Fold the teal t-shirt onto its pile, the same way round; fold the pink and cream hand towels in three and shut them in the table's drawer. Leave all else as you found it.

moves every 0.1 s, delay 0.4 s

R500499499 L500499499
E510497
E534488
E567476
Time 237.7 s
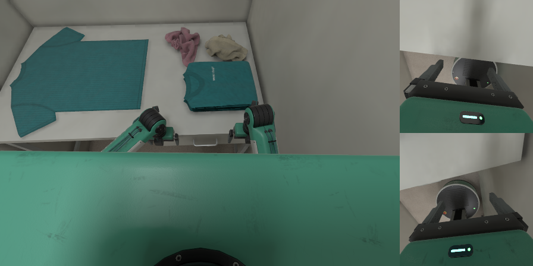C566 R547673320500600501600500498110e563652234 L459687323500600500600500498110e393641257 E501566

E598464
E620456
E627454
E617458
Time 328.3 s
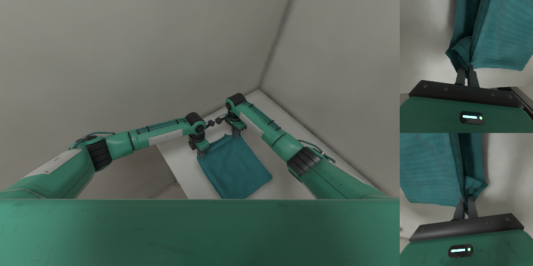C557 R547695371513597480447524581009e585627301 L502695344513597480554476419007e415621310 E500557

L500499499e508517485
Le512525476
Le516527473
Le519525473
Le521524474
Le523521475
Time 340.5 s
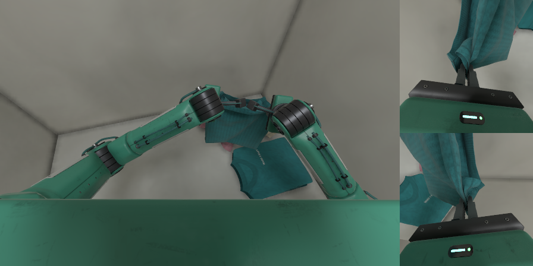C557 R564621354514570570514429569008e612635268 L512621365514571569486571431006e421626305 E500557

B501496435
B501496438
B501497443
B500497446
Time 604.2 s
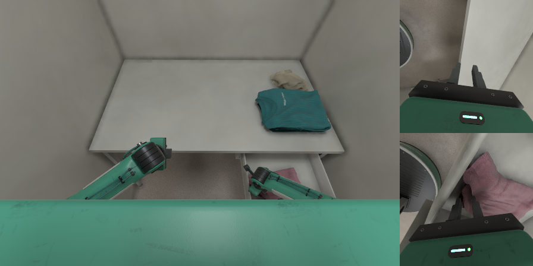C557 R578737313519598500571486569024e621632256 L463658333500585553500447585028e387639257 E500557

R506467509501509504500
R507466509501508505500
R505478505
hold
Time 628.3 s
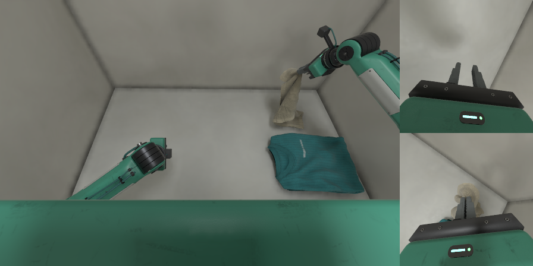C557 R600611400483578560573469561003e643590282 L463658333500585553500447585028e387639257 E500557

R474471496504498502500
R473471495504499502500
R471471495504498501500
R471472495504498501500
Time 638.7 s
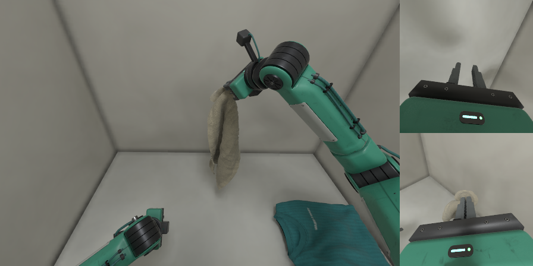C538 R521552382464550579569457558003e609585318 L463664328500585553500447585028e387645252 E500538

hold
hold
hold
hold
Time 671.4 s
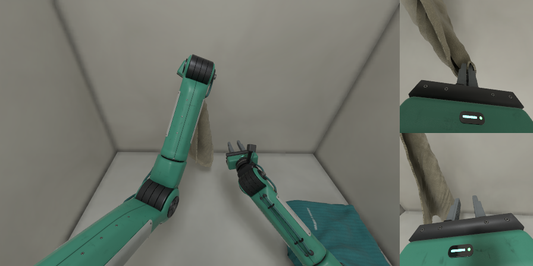C538 R536622393488508599599491512031e595648267 L491563420486546588417447515003e470607316 E500538

R482502490503502502500
R481502489503501503500
R481500489503501503500
R482500489503502502500e477506491
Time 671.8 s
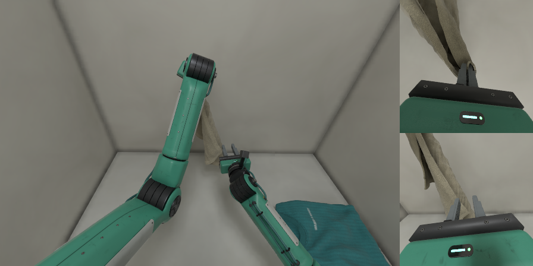C538 R529623390490504599599494510031e585652263 L491563420486547587414451513003e471606316 E500538

R482500488503502502500
R482500488502501502500
R488499492
R495499497501500501500
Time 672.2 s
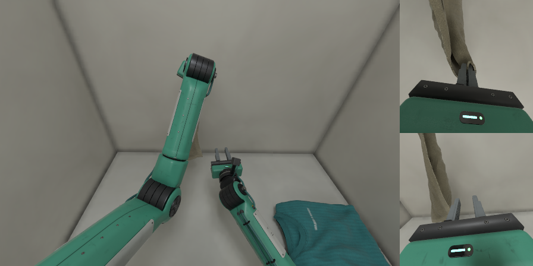C538 R522625386493499600600498507031e574656257 L491563420486547587414451513003e472606316 E500538

hold
hold
hold
hold
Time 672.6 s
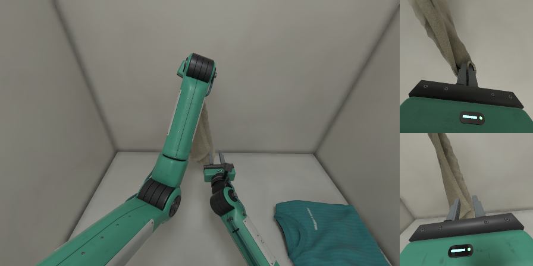C538 R516625382494497600600500506031e566658253 L491562420486547587414451513003e472606316 E500538

R500499498 L499498498
hold
R500499498 L500498498
hold
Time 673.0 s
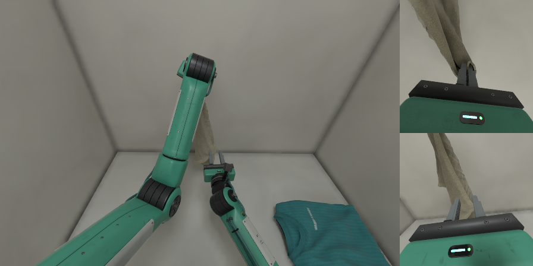C538 R516625382494496600600500506031e566658253 L491563420486547587414451513003e472606316 E500538

hold
hold
hold
hold
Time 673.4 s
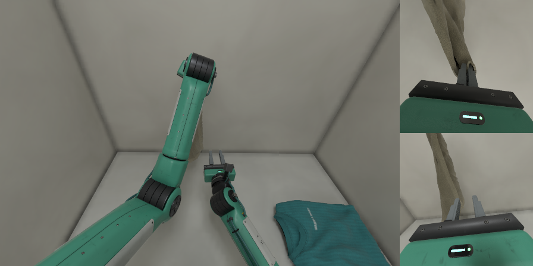C538 R516625382494496600600500506031e566658252 L492562420486547587414451513003e472606316 E500538

hold
hold
hold
hold
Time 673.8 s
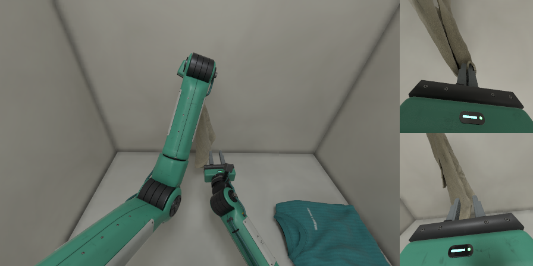C538 R516625382494496600600500506031e566658252 L492562420486547587414451513003e472606316 E500538

hold
hold
hold
hold
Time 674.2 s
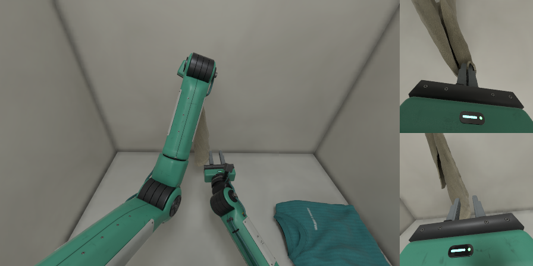C538 R516625382494496600600500506031e566658252 L492562420486547587414451513003e472606316 E500538

hold
hold
hold
hold
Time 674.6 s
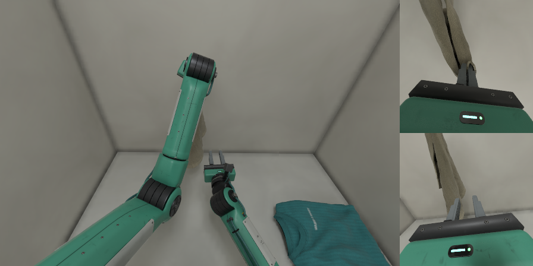C538 R516625382494496600600500506031e566658252 L492562420486547587414451513003e472606316 E500538

hold
hold
hold
hold
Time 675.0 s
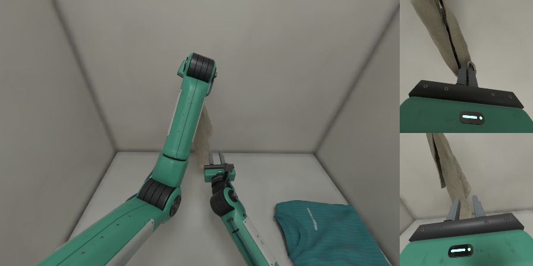C538 R516625382494496600600500506031e566658252 L492562420486547587414451513003e472606316 E500538

hold
hold
hold
hold
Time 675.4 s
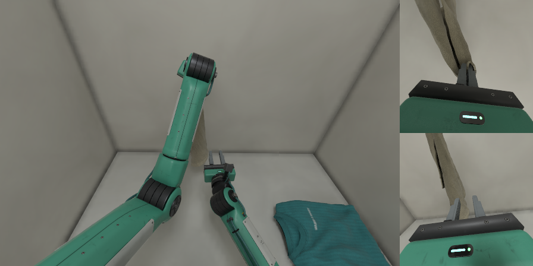C538 R516625382494496600600500506031e566658252 L492562420486547587414451513003e472606316 E500538

hold
hold
hold
hold
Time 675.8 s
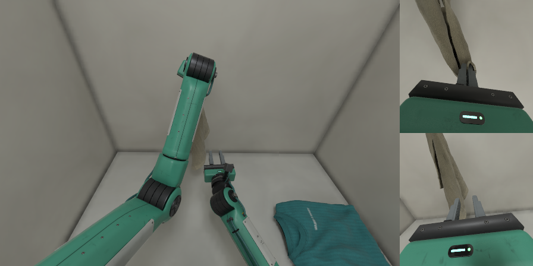C538 R516625382494496600600500506031e566658252 L492562420486547587414451513003e472606316 E500538

hold
hold
hold
hold
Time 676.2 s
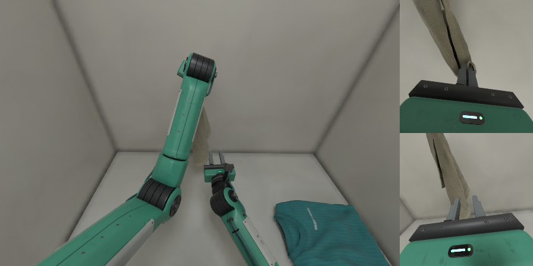C538 R516625382494496600600500506031e566658252 L492562420486547587414451513003e472606316 E500538

hold
hold
hold
hold
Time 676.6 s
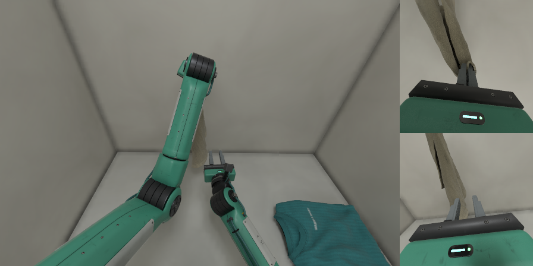C538 R516625382494496600600500506031e566658252 L492562420486547587414451513003e472606316 E500538

hold
hold
hold
hold
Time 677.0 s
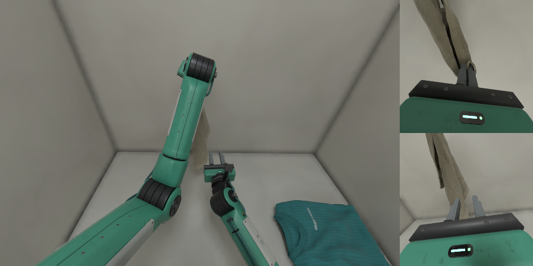C538 R516625382494496600600500506031e566658252 L492562420486547587414451513003e472606316 E500538

hold
hold
hold
hold
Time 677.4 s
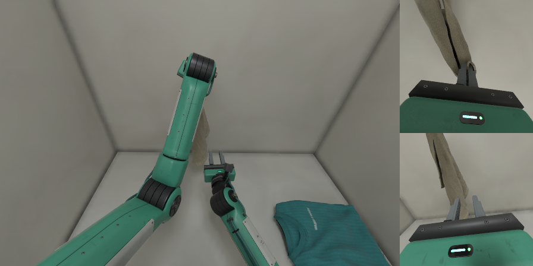C538 R516625382494496600600500506031e566658252 L492562420486547587414451513003e472606316 E500538

hold
hold
hold
hold
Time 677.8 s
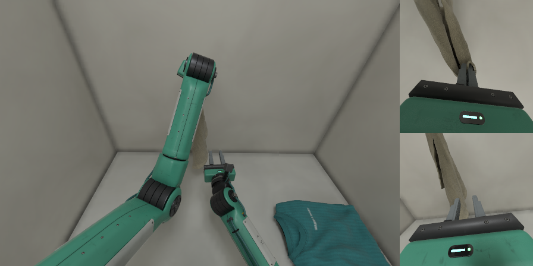C538 R516625382494496600600500506031e566658252 L492562420486547587414451513003e472606316 E500538

hold
hold
hold
hold
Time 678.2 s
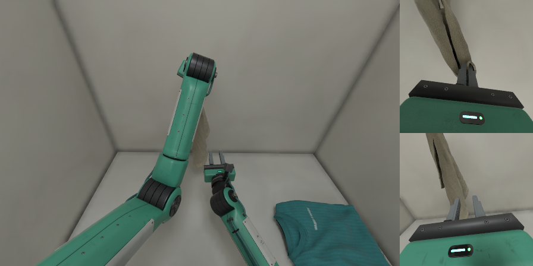C538 R516625382494496600600500506031e566658252 L492562420486547587414451513003e472606316 E500538

hold
hold
hold
hold
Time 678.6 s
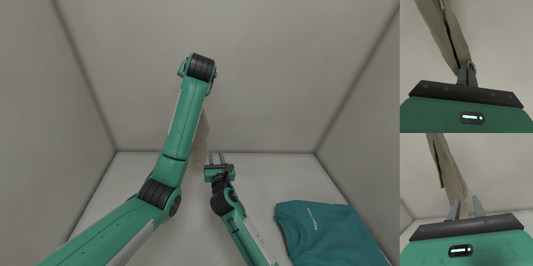C538 R516625382494496600600500506031e566658252 L492562420486547587414451513003e472606316 E500538

hold
hold
hold
hold
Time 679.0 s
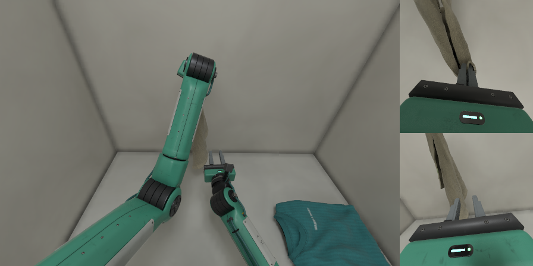C538 R516625382494496600600500506031e566658252 L492562420486547587414451513003e472606316 E500538

hold
hold
hold
hold
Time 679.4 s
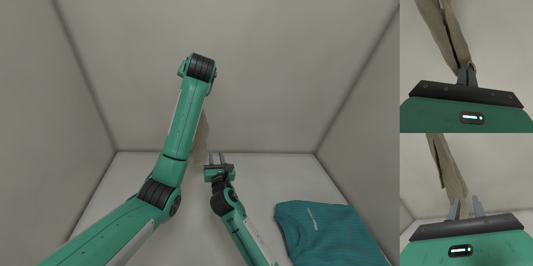C538 R516625382494496600600500506031e566658252 L492562420486547587414451513003e472606316 E500538

hold
hold
hold
hold
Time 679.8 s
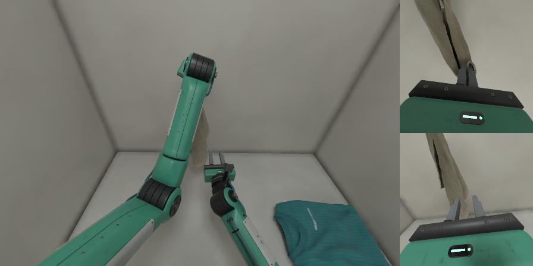C538 R516625382494496600600500506031e566658252 L492562420486547587414451513003e472606316 E500538

hold
hold
hold
hold
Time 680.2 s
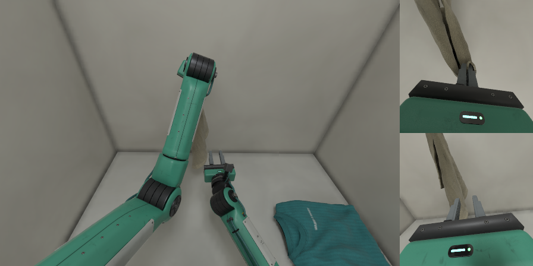C538 R516625382494496600600500506031e566658252 L492562420486547587414451513003e472606316 E500538

hold
hold
hold
hold
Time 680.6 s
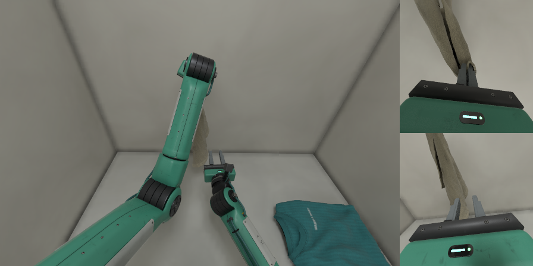C538 R516625382494496600600500506031e566658252 L492562420486547587414451513003e472606316 E500538

hold
hold
hold
hold
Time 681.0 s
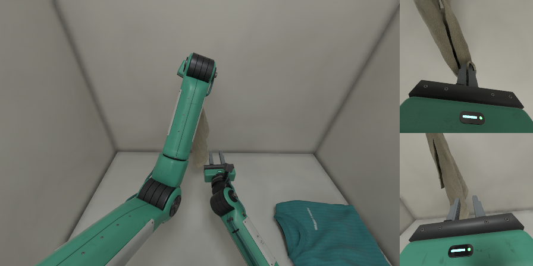C538 R516625382494496600600500506031e566658252 L492562420486547587414451513003e472606316 E500538

hold
hold
hold
hold
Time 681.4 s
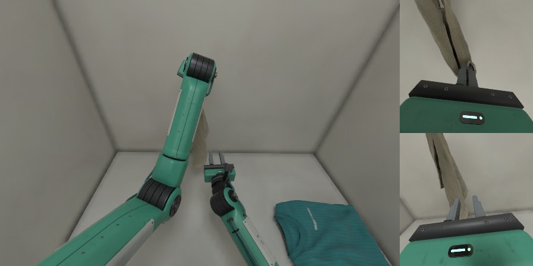C538 R516625382494496600600500506031e566658252 L492562420486547587414451513003e472606316 E500538

hold
hold
hold
hold
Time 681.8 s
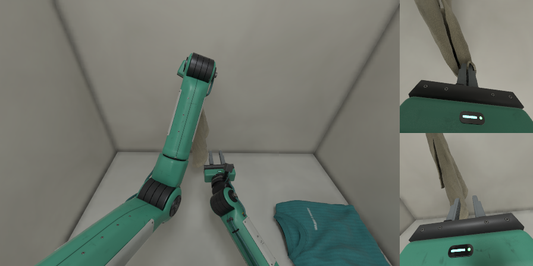C538 R516625382494496600600500506031e566658252 L492562420486547587414451513003e472606316 E500538

hold
hold
hold
hold
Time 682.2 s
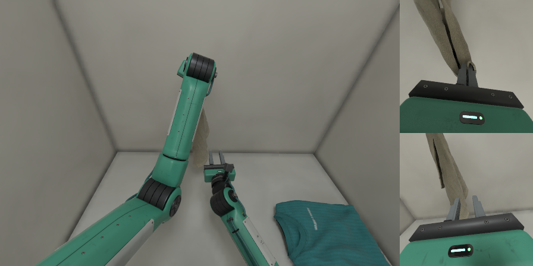C538 R516625382494496600600500506031e566658252 L492562420486547587414451513003e472606316 E500538

hold
hold
hold
hold
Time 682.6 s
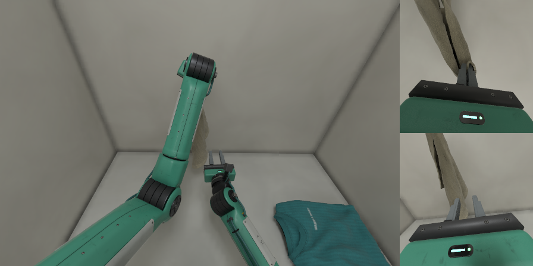C538 R516625382494496600600500506031e566658252 L492562420486547587414451513003e472606316 E500538

hold
hold
hold
hold
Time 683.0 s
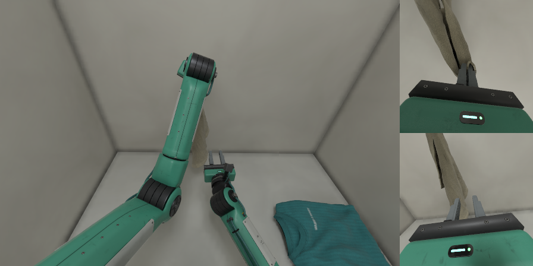C538 R516625382494496600600500506031e566658252 L492562420486547587414451513003e472606316 E500538

hold
hold
hold
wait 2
L500499498498505505500
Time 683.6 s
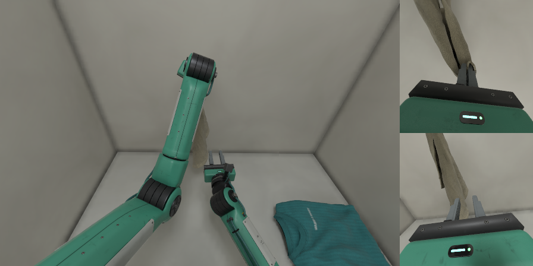C538 R516625382494496600600500506031e566658252 L492562420486547587414451513003e472606316 E500538

L500499498496510510500
L500498498495512512500e487495508
L500498498495512512500
L499499499494512512500
L500499498494512512500
L500498498495512512500
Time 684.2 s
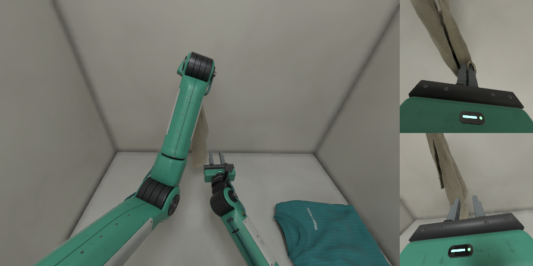C538 R516625382494496600600500506031e566658252 L492562420488548587418446518003e470605317 E500538

L501498498495512512500e502493503
L500498498495511512500e510493500
L501499497495511512500e510493500
L501499497495512512500e507492501
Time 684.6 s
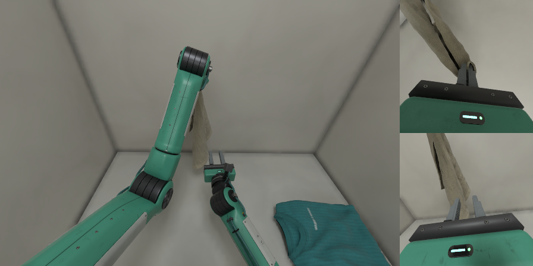C538 R516625382494496600600500506031e566658252 L492562420494554584436434538003e466603320 E500538

L500499498494512512500e507491501
L499498498494512512500e506490502
L499498498495511512500e503490503
L499499497495511513500e503491502
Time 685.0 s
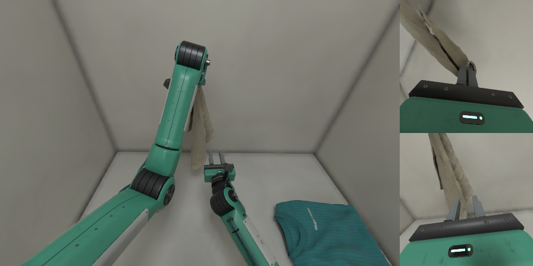C538 R516625382494496600600500506031e566658252 L493562420498560580457427553003e468600320 E500538

L500499497495512513500e504490502
L500498497495512512500e503490503
L499498497495512512500
L499499498494512512500e501489503
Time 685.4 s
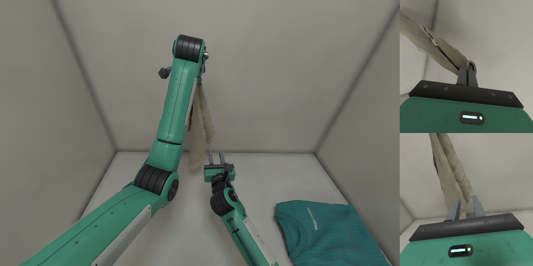C538 R516625382494496600600500506031e566658252 L493562419500566575481426565003e470596321 E500538

L499498498494511512500
L500499497495511512500e501489503
L498498497495512512500
L499498497495512512500e500489504
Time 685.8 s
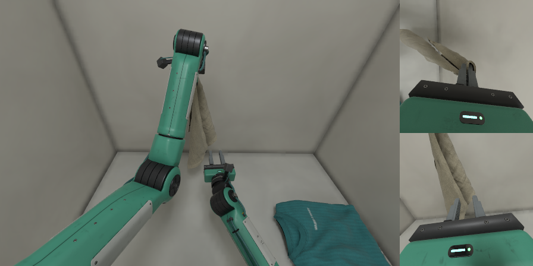C538 R516625382494496600600500506031e566658252 L493562419500571570507430571003e471592322 E500538

L498498498495512512500
L499498498495512512500e500489503
L498498497495512513500
L499498497495511512500
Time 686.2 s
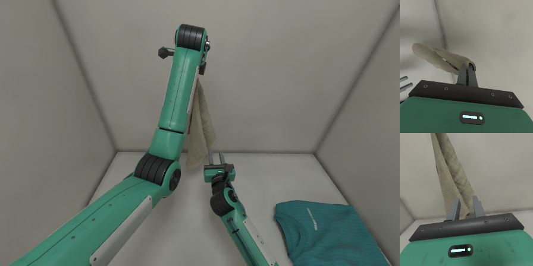C538 R516625382494496600600500506031e566658252 L493562418498577564532440573003e472588323 E500538

L498498498494511512500e499487503
L498499497494512512500
L499498497495512512500
L498498498495512513500
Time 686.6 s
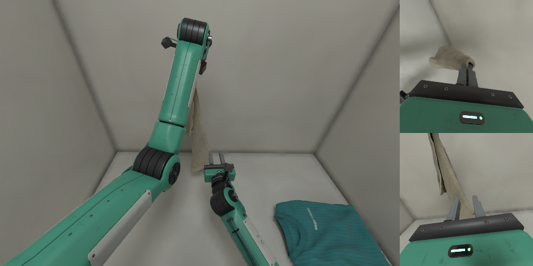C538 R516625382494496600600500506031e566658252 L493562418495580559553452570003e472584325 E500538

L498497498495512512500
L498497498495511512500e502489501
L498498497495511511500
L499498497497507507500
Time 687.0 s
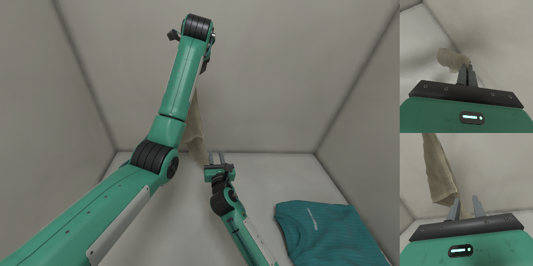C538 R516625382494496600600500506031e566658252 L492562418489583554572469562003e471580326 E500538

Le503497499
hold
hold
hold
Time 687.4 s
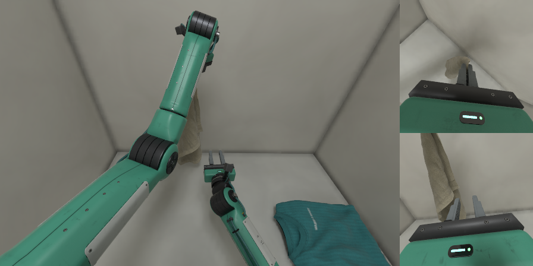C538 R516625382494496600600500506031e566658252 L492561417482585549587490548003e471576327 E500538

hold
hold
hold
hold
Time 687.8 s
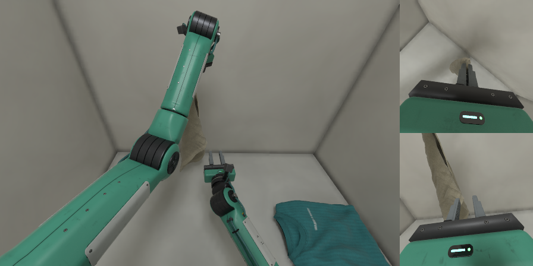C538 R516625382494496600600500506031e566658252 L492561417481585549588492547003e472576326 E500538

hold
hold
hold
hold
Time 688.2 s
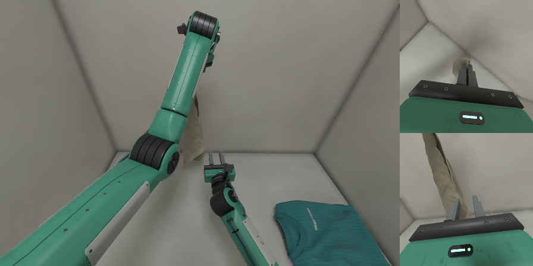C538 R516625382494496600600500506031e566658252 L492561417481585549588492547003e472576326 E500538

hold
hold
hold
hold
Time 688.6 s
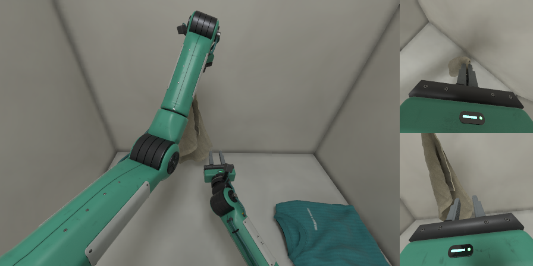C538 R516625382494496600600500506031e566658252 L492561417481585549588492547003e472576326 E500538

hold
hold
hold
hold
